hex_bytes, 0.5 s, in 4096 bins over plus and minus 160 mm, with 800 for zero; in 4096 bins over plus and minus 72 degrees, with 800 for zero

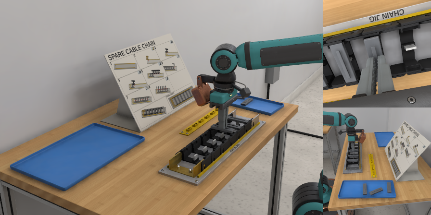R 193 586 1311, 0 100 0, -55 0 -83, 5. Camera 1504, -1 37 93, 100 2 0

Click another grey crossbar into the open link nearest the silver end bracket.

8017FE89B800800800FFF
